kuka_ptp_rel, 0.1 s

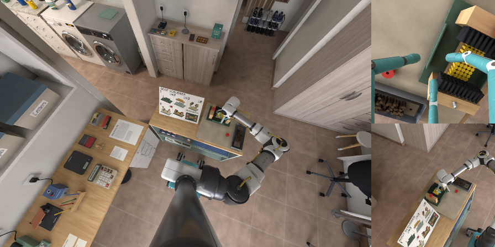R joints 72 39 -90 103 73 -82 72, 566 -147 129, 1 0 -100, 99 -11 1, 50, tips 0 -31 200, 27 16 200, -27 16 199. Torso joints 506. Base. Camera 30 12 1185, 34 13 -93, 34 -94 0

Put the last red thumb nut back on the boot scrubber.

PTP_REL {A1 0.16, A2 1.64, A3 -1.13, A4 1.49, A5 -0.25, A6 0.98, A7 -9.28}
GRIP(49.0)
